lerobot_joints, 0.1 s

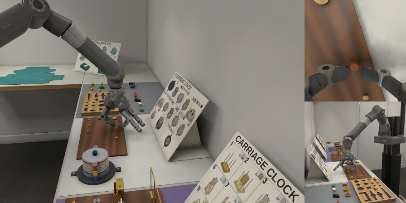R joints -34 62 -37 89 33 54 10, 658 91 30, 0 0 -100, 69 -73 0, 17, tips 0 -21 158, 30 124 157, 0 19 160, -30 125 157. Torso joints 875. Base. Camera 188 -901 613, 52 76 -38, 83 -56 2
{"j1.pos": -34.0, "j2.pos": 62.1, "j3.pos": -36.7, "j4.pos": 88.6, "j5.pos": 33.1, "j6.pos": 53.6, "j7.pos": 10.1, "grip.pos": 11, "thumb_x.pos": 0.0, "thumb_y.pos": -21.4, "thumb_z.pos": 157.8, "index_x.pos": 30.3, "index_y.pos": 124.4, "index_z.pos": 157.3, "middle_x.pos": 0.0, "middle_y.pos": 18.6, "middle_z.pos": 160.2, "ring_x.pos": -30.3, "ring_y.pos": 124.7, "ring_z.pos": 156.9, "t1.pos": 874.7, "forward.pos": 0.0, "left.pos": 0.0, "turn_left.pos": 0.0}

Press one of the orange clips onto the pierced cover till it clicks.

{"j1.pos": -33.6, "j2.pos": 63.0, "j3.pos": -36.1, "j4.pos": 88.4, "j5.pos": 34.0, "j6.pos": 52.6, "j7.pos": 10.1, "grip.pos": 12, "thumb_x.pos": 0.0, "thumb_y.pos": -21.5, "thumb_z.pos": 157.9, "index_x.pos": 30.3, "index_y.pos": 124.8, "index_z.pos": 157.2, "middle_x.pos": 0.0, "middle_y.pos": 19.5, "middle_z.pos": 160.5, "ring_x.pos": -30.3, "ring_y.pos": 124.5, "ring_z.pos": 157.6, "t1.pos": 874.8, "forward.pos": 0.1, "left.pos": 0.0, "turn_left.pos": 0.0}
